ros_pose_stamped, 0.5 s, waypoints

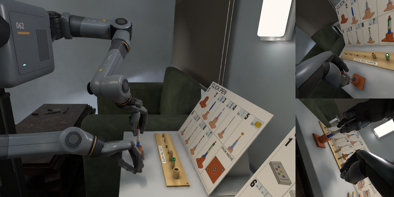R 468 -121 52, 56 -14 -82, 74 52 42, 0, tips 17 41 123, 24 52 124, 6 50 124, -13 51 121. L 470 26 114, -1 -1 -100, -53 -85 1, 14, tips 17 -31 123, 25 -60 124, 6 -62 125, -13 -40 67. Base. Camera 503 -678 466, 0 95 -30, 100 1 3
right_pose: {position: {x: 0.4684, y: -0.1209, z: 0.0519}, orientation: {x: 0.481, y: 0.824, z: 0.086, w: 0.289}}
right_gripper: {position: 0.0000}
right_thumb: {thumb_x: 0.0166, thumb_y: 0.0406, thumb_z: 0.1229}
right_index: {index_x: 0.0239, index_y: 0.0518, index_z: 0.1245}
right_middle: {middle_x: 0.0056, middle_y: 0.0502, middle_z: 0.1241}
right_ring: {ring_x: -0.0129, ring_y: 0.0512, ring_z: 0.1212}
left_pose: {position: {x: 0.4698, y: 0.0256, z: 0.1136}, orientation: {x: 0.961, y: -0.278, z: -0.002, w: 0.004}}
left_gripper: {position: 0.0136}
left_thumb: {thumb_x: 0.0166, thumb_y: -0.0308, thumb_z: 0.1232}
left_index: {index_x: 0.0247, index_y: -0.0601, index_z: 0.1244}
left_middle: {middle_x: 0.0056, middle_y: -0.0617, middle_z: 0.1247}
left_ring: {ring_x: -0.0131, ring_y: -0.0402, ring_z: 0.0666}
base: {forward: 0.0000, left: 0.0000, turn_left: 0.000}

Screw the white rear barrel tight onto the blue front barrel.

right_thumb: {thumb_x: 0.0166, thumb_y: 0.0434, thumb_z: 0.1226}
right_index: {index_x: 0.0239, index_y: 0.0497, index_z: 0.1235}
right_middle: {middle_x: 0.0056, middle_y: 0.0502, middle_z: 0.1234}
right_ring: {ring_x: -0.0135, ring_y: 0.0519, ring_z: 0.1212}
left_pose: {position: {x: 0.4702, y: 0.0257, z: 0.1141}, orientation: {x: 0.931, y: -0.366, z: -0.003, w: 0.003}}
left_gripper: {position: 0.0000}
left_thumb: {thumb_x: 0.0166, thumb_y: -0.0350, thumb_z: 0.1233}
left_index: {index_x: 0.0243, index_y: -0.0540, index_z: 0.1248}
left_middle: {middle_x: 0.0056, middle_y: -0.0525, middle_z: 0.1248}
left_ring: {ring_x: -0.0133, ring_y: -0.0401, ring_z: 0.0659}
